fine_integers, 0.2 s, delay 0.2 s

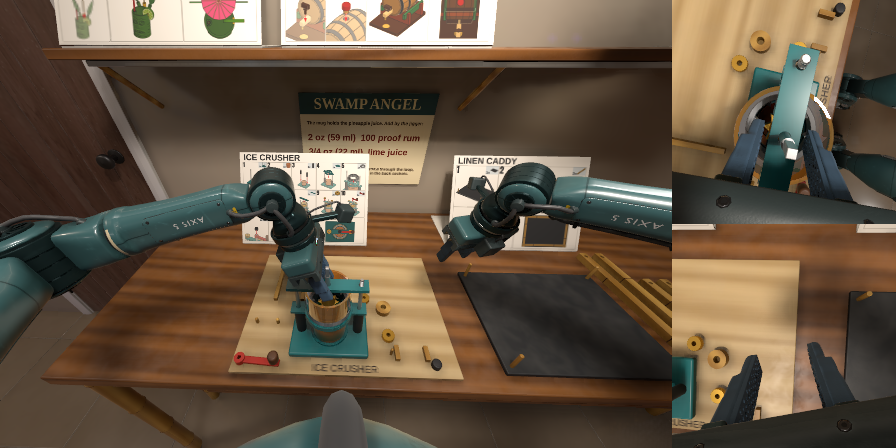R 496 -246 184, 33 9 -94, 25 -97 -1, 44. L 407 26 185, 0 -34 -94, -100 0 0, 38. Base. Camera 116 2 550, 80 2 -61, 2 -100 0
49614,-24579,18402,-30210,-3817,-5271,4415,40729,2604,18466,20284,-20325,3559,3753,0,0,0

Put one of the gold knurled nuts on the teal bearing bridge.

49505,-22474,16930,-30347,-3833,-4736,4415,40698,3494,20673,20280,-20331,3573,3753,-11,-6,0
